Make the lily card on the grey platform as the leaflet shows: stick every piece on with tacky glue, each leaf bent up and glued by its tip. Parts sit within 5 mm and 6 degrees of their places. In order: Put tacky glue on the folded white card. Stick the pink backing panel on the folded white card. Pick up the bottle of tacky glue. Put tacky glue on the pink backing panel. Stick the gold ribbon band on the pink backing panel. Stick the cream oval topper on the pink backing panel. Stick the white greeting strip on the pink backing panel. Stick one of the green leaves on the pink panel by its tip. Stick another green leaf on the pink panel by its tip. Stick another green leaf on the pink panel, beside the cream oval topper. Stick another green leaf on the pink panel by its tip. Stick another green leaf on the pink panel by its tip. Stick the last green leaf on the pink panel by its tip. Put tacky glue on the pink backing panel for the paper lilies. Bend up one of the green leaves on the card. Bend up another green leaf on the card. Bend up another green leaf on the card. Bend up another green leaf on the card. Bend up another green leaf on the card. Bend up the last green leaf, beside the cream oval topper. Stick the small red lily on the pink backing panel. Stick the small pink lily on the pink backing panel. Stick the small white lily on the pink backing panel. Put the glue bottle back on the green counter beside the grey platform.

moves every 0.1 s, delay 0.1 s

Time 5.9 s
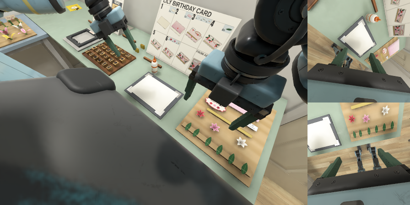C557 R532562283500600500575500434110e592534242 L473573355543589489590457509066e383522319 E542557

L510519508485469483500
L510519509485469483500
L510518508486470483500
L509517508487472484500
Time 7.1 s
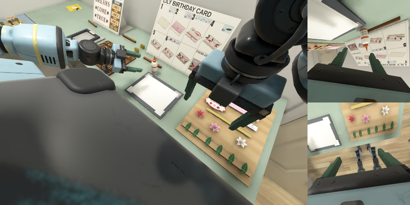C557 R532562283500600500575500434110e592534242 L484594365584544531484464592066e376536314 E542557

L502506502495492495500
L502507502495492494500
L502506503496492494500
L502506503496492494500e502513500
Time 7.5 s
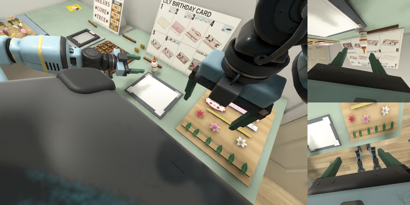C557 R532563283500600500575500434110e592534242 L485597366583539539470473591066e376543313 E542557

L502508503494490492500e503511502
L503510504493487489500e506509506
L504511506493485488500e511502513
L504510505493486488500e514497517
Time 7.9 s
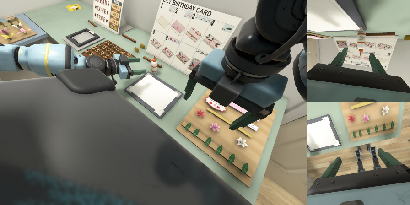C557 R531562283500600500575500434110e592533242 L486600368580532550452486586066e378545317 E542557

L502509504494489489500e515496518
L501507503496492492500
L500503501498496496500
hold
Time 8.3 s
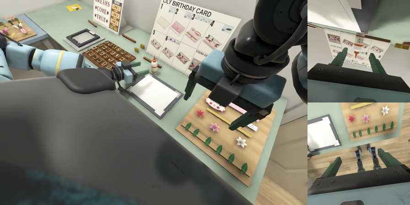C557 R532563283500600500575500434110e592534242 L487603370576525560439500579066e383545322 E542557

L500500500
hold
L503501503
L508502506
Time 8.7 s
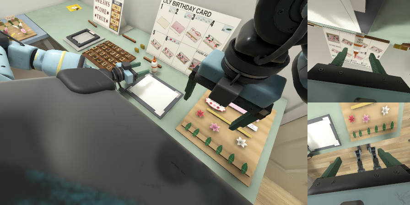C557 R532562283500600500575500434110e592534242 L487604370576525560438500579066e384545323 E542557

L517504512
L526507518e530501524
L529508520e529506522
L526509518e525509517
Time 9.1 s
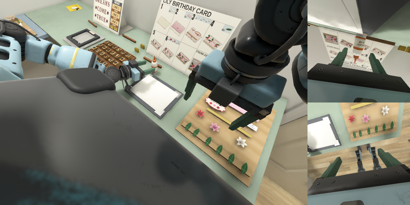C557 R531562283500600500575500434110e592534242 L497606377576525560438500579066e395545332 E542557

L519505514e519506512
L511503508e511502507
L505500504e505501503
L502500502
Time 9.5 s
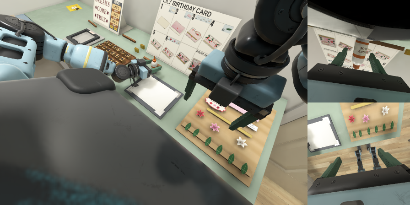C557 R531562283500600500575500434110e592534242 L503608381576525560438500579066e401547335 E542557

hold
L500500500
hold
L499500500500500501460
L500500500500500501460
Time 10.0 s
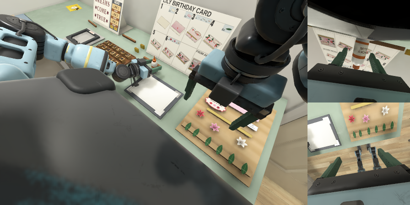C557 R531562283500600500575500434110e592534242 L503608381576525560438500579062e401547336 E542557

L500500500500500500460
L500500500500500499460
L500500500500500500466
hold
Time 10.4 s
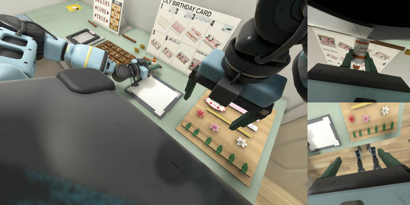C557 R531562283500600500575500434110e592534242 L503608381576525560438500579033e401547336 E542557

hold
hold
L499496499
L498491498
L493484495
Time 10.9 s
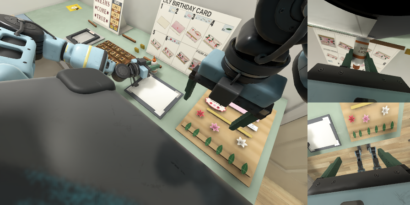C557 R531562283500600500575500434110e592534242 L503606381576526560438500579033e399546335 E542557

L488479489502502501500
L486479483507505506500
L486484479513509512500
L489490478520514518500
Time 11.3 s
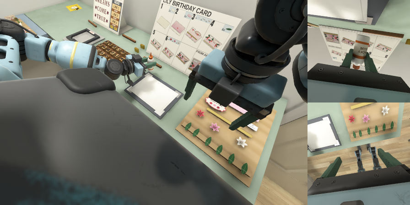C557 R531562283500600500575500434110e592534242 L497598374578527557445485582033e389544327 E542557

L492495478525518522500
L494497478527520523500
L495499479527521522500
L496500481528521520500
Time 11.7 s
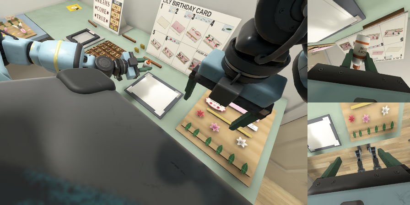C557 R531562283500600500575500434110e592534242 L494596365583534545482440578033e382543320 E542557

L496501483527521519500
L497502485527521518500
L498503486527521516500
L499503488524519513500
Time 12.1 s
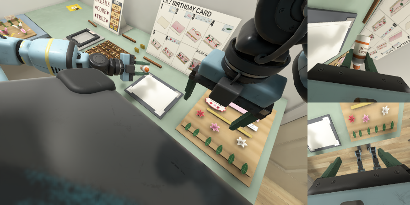C557 R531562283500600500575500434110e592534242 L493597358586540533522414547033e379541318 E542557

L499502490521517511500
L499502492519516510500
L499502493519516509500
L500502493519516508500
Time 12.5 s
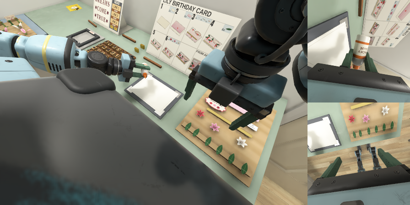C557 R531562283500600500575500434110e592534242 L492598354586544524543410511033e380537318 E542557

L501502493520517508500
L501502492523520509500
L501502491526523510500
L501502492527524509500
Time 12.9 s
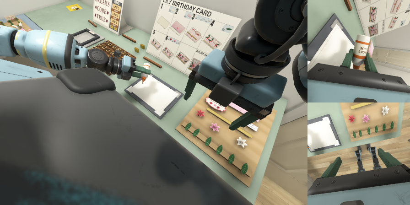C557 R531562283500600500575500434110e592534242 L492599350586549513551421466033e381533320 E542557

L501503492527524508500
L502502492527525508500
L502503491528526508500
L502503491528527507500
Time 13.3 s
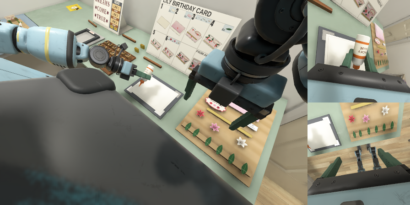C557 R531562283500600500575500434110e592534242 L493600346583556503536451421033e382534321 E542557

L503503491528528507500
L503504491527528507500
L503507492523525506500
L502512494517520504500
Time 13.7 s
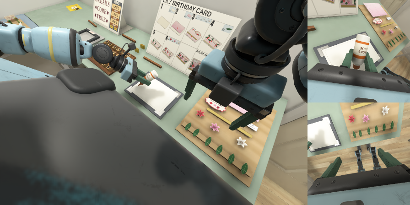C557 R531562283500600500575500434110e592534242 L494603343576565494500490401033e384538323 E542557

L502515496511513502500
L501514498505506501500
L500510499
hold
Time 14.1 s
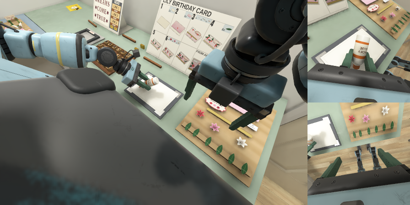C557 R531562283500600500575500434110e592534242 L495608341573567491488500401033e386542324 E542557

L500501500
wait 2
L500501500
L500503500
L500505500
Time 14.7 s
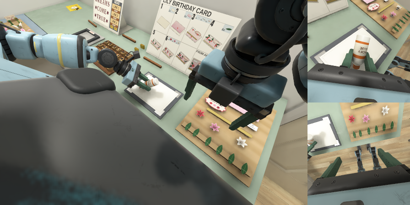C557 R531562283500600500575500434110e592534242 L495609341573567491488500401033e386543325 E542557

L500505500
L500505500
L500505500
L500505500
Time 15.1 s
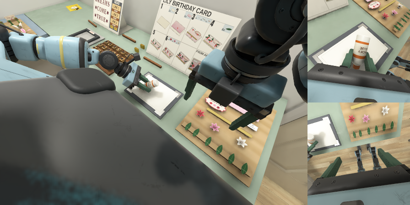C557 R531562283500600500575500434110e592534242 L495612341573567491488500401033e386544325 E542557

L500504500
L500504500
L500504500
L500504500
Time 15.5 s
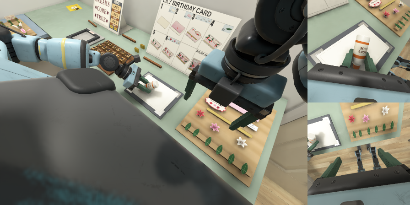C557 R531562283500600500575500434110e592534242 L495613341573567491488500401033e387545325 E542557

L500500500
hold
hold
hold
hold
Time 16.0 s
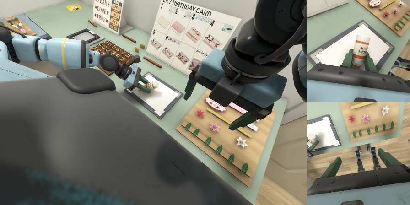C557 R531562283500600500575500434110e592534242 L495614341573567491488500401033e386545325 E542557

hold
L501496501
L504492504
L514494515501500500500
L524498527501500499500
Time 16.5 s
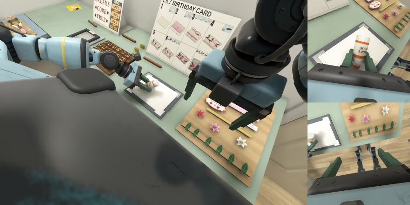C557 R531562283500600500575500434110e592534242 L498611345573567491488500401033e388548326 E542557

L529499532
L527500530
L517503518
L505507506
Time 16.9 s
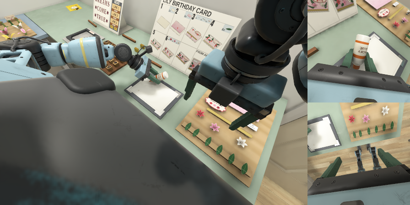C557 R531562283500600500575500434110e592534242 L508612356574567491488500401033e398560331 E542557

L499506501
L499502499
L500496498
L501492494
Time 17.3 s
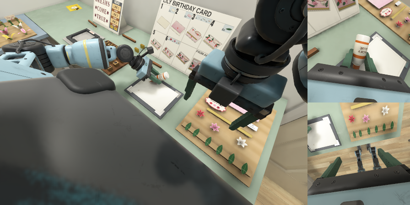C557 R531562283500600500575500434110e592534242 L508613356574567492488501401033e398560331 E542557

L505494482
L508498469
L509500462
L509501464
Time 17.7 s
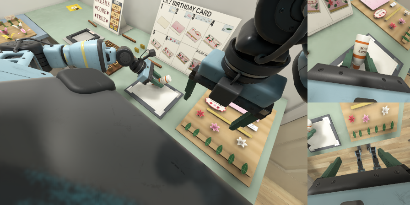C557 R531562283500600500575500434110e592534242 L511611344574567492489501401033e397560330 E542557

L506504478
L502507493
L500506500
L500501500
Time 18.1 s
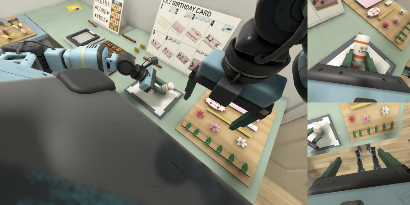C557 R531562283500600500575500434110e592534242 L513613339574567492488501401033e397561330 E542557

L501496500500501500500
L505493500
L519494498e515509507
L532497495
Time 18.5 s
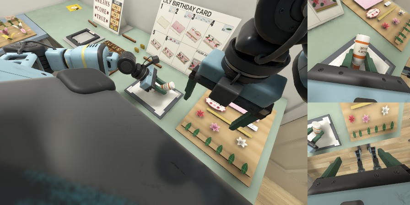C557 R531562283500600500575500434110e592534242 L517611338574567491488500401033e400563332 E542557

L538499495
L536501495
L522504497
L507507499
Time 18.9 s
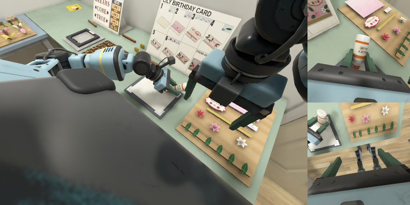C557 R531562283500600500575500434110e592533242 L530612336574567491488500401033e413572335 E542557

L500505500
L499501500
L498496499
L496493496
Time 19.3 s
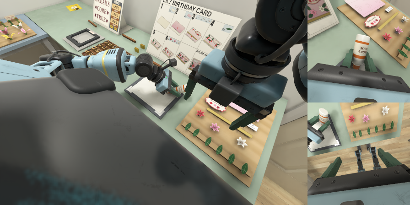C557 R531562283500600500575500434110e592534242 L530613336574567491488501401033e413572334 E542557

L486494485
L476498472
L471500467
L473501469
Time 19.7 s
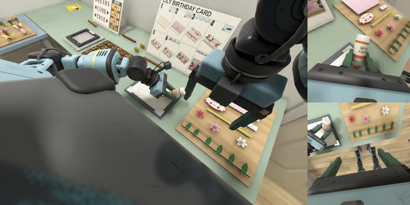C557 R531562283500600500575500434110e592534242 L521611326574567492488501401033e404568332 E542557

L484504481
L495508494
L500506500
hold
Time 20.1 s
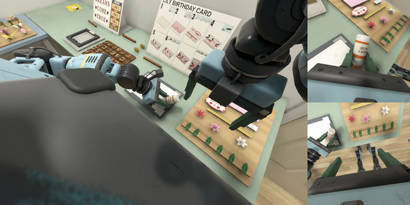C557 R531562283500600500575500434110e592534242 L517613321574567491488501401033e400566330 E542557

hold
L500495500
L500490501501500500500
L499484505505503501500
L496482510512506502500
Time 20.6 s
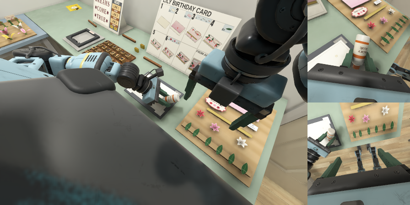C557 R531562283500600500575500434110e592534242 L517610321574567492487502401033e400564331 E542557

L493486517522511504500
L491492523529515506500
L490496527532516507500
L490497528532516507500
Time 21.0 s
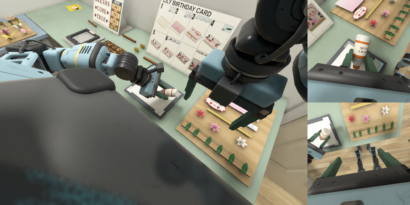C557 R531562283500600500575500434110e592534242 L514605330568573504468535412033e399560332 E542557

L490497528533517507500
L490496530535518508500
L490496530535518509500
L491495530535518508500
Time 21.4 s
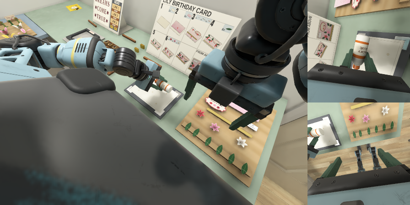C557 R531562283500600500575500434110e592534242 L509604343563574524442566451033e397556332 E542557

L491494530536517508500
L490495529536517509500
L491495528535517509500
L492494527535517509500
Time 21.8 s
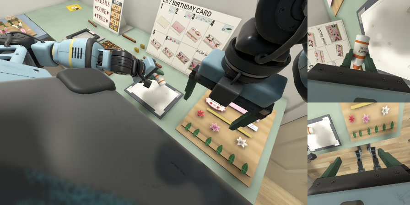C557 R531562283500600500575500434110e592534242 L505602356563563545427568507033e393553330 E542557

L492494527535517509500
L492494527534516509500
L492495525533515508500
L493496523532514508500
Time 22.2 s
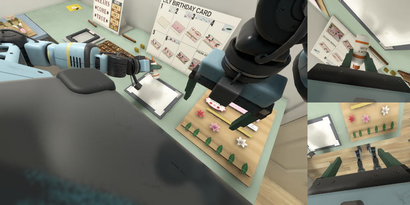C557 R531562283500600500575500434110e592534242 L502599368569545557428540556033e390550327 E542557

L495499522529512507500
L498502522525510506500
L504509518517506504500
L509514514509503502500e511515506
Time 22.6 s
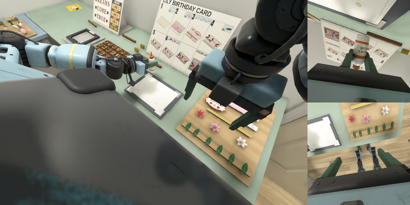C557 R531562283500600500575500434110e592534242 L500600378575529559437505578033e391553327 E542557

L509513510504501501500
L507508506
L503505502
hold
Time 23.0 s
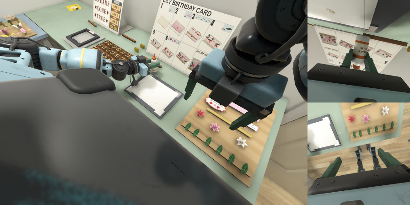C557 R531562283500600500575500434110e592533242 L504605381576527559439500579033e394557329 E542557

hold
hold
L500502500
L500505500
L500506500
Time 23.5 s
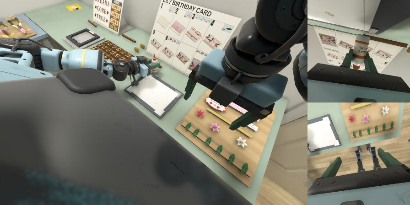C557 R531562283500600500575500434110e592533242 L503606381576527559438500579033e394558329 E542557

L500505500
L500503500500500501500
hold
hold
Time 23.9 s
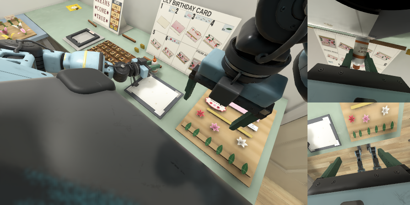C557 R531562283500600500575500434110e592533242 L503607381576527559438499579033e395559329 E542557

hold
L500500500500500500531
hold
hold
hold
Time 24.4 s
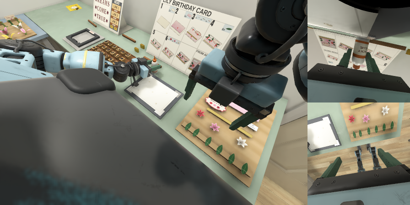C557 R531562283500600500575500434110e592533242 L503607381576527559439499579057e395559329 E542557

hold
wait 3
E492499
E470495
E438490
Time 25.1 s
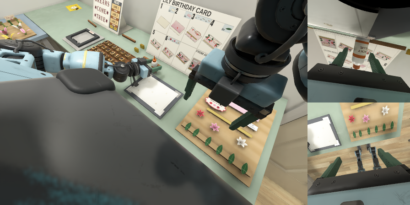C557 R530562283500600500576500435110e592534244 L501607381575527561437499578064e393559327 E541557

E405485
E381482
E369480
E373480
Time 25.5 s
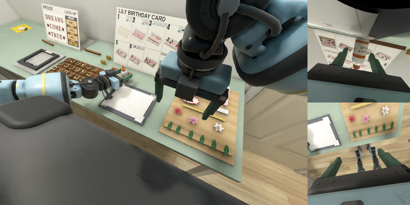C554 R507563291500600500596500470110e579535279 L441609369544527585411499546064e364560276 E517553

E392483
E424488
hold
hold
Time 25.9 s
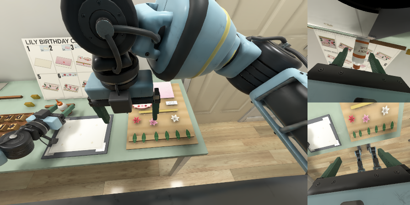C550 R480565288500600500599500515110e551536308 L387610329503527596400499503064e357561212 E492549

hold
hold
hold
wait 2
R505503506500500500460e509495501 L500498494
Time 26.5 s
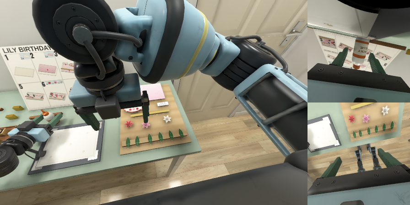C549 R478565287500600500598500518110e548536309 L384610325500527596400499500064e358561207 E490549

R511508514500500501460e523492503 L500497486
R519514526500500502460e536489503 L502495477500501500500
R527519536499500503460e547487501 L507494472500503502476
R530520540499500503463e546497500 L519491475499510508500
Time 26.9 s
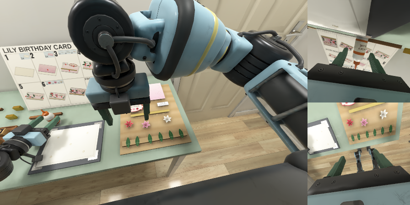C549 R484570296498600500598502518070e563532310 L384609318501527596400499501063e357555201 E490549

R530521540499500503500 L533491481498517514500
R530523541499500503500 L546490489500524519500
R531521542500500503500 L554488497502530522500
R527519536500500502500 L550491501504528519500
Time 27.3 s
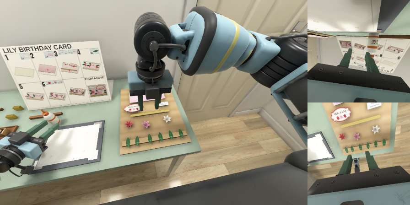C549 R498579314493600498598507518040e580539309 L400604310522531593408476530040e356551199 E490549

R521515529 L542492504505524515500
R518513525500500501500 L537493504505522514500
R516512522500500502500 L531494506506518512500
R515511520 L525496508505515510500
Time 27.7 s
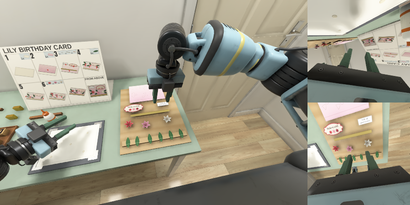C549 R507586326491600498598510518040e587543308 L418601312546532583432453556040e357554206 E490549

R514510519500501501500 L522498508504514509500
R513510518 L522497509504514508500
R514510519500500501500 L522498510504514508500
R515511520500500502500 L521499512504514510500
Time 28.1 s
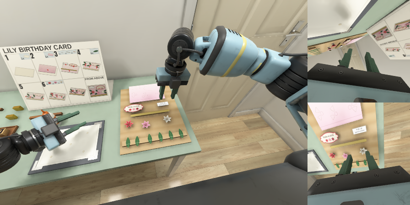C549 R513590335489599498598511518040e591546306 L429600316559534573452441565040e357551217 E490549

R515511521 L521500513503513511500
R515510521500500501500 L522499513503513510500
R518513524500500502500 L526500516503516513500
R523517531500500502500 L535501521503522519500
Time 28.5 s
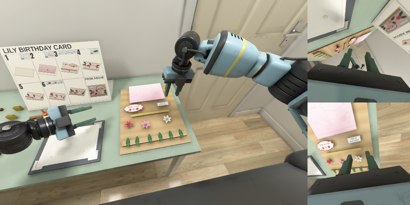C549 R520595344486599497597514518040e594548305 L439600321567541562477432570040e360544233 E490549

R525521533500500502500 L541500525503525523500
R521526528500500502500 L542501524503525524500
R514524518 L541501522503525525500
R506518508 L542501521502526526500
